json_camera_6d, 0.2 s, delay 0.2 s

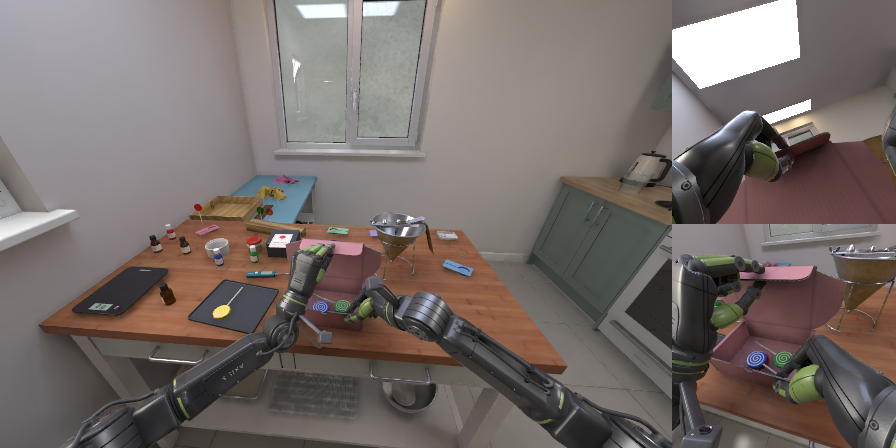R 32 223 580, -65 63 43, 12 -47 87, 0, tips 16 35 125, 17 50 125, 6 46 64, -10 43 56, -22 42 50. L -13 68 607, 50 -42 76, 1 88 48, 0, tips 15 -38 123, 16 -56 126, 6 -45 63, -10 -43 56, -22 -41 51. Base. Camera 520, 0 -88 -47
{"right": {"position": [0.032, 0.223, 0.580], "rotation": [-0.750, -0.621, -0.228, 0.125, -0.471, 0.873], "gripper": 0.000, "thumb": [0.016, 0.035, 0.125], "index": [0.017, 0.050, 0.125], "middle": [0.006, 0.046, 0.064], "ring": [-0.010, 0.043, 0.056], "little": [-0.022, 0.042, 0.050]}, "left": {"position": [-0.013, 0.068, 0.607], "rotation": [0.868, 0.231, -0.439, 0.009, 0.878, 0.479], "gripper": 0.000, "thumb": [0.015, -0.038, 0.123], "index": [0.016, -0.056, 0.126], "middle": [0.006, -0.045, 0.063], "ring": [-0.010, -0.043, 0.056], "little": [-0.022, -0.041, 0.051]}, "base": [0.000, 0.000, 0.000]}

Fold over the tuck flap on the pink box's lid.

{"right": {"position": [0.032, 0.215, 0.575], "rotation": [-0.749, -0.623, -0.225, 0.126, -0.467, 0.875], "gripper": 0.025, "thumb": [0.015, 0.021, 0.124], "index": [0.014, 0.076, 0.124], "middle": [0.006, 0.045, 0.071], "ring": [-0.010, 0.040, 0.066], "little": [-0.022, 0.040, 0.055]}, "left": {"position": [-0.018, 0.066, 0.581], "rotation": [0.872, 0.186, -0.452, -0.006, 0.928, 0.371], "gripper": 0.021, "thumb": [0.015, -0.024, 0.124], "index": [0.014, -0.077, 0.124], "middle": [0.006, -0.042, 0.069], "ring": [-0.010, -0.041, 0.062], "little": [-0.021, -0.039, 0.056]}, "base": [0.000, 0.000, 0.000]}
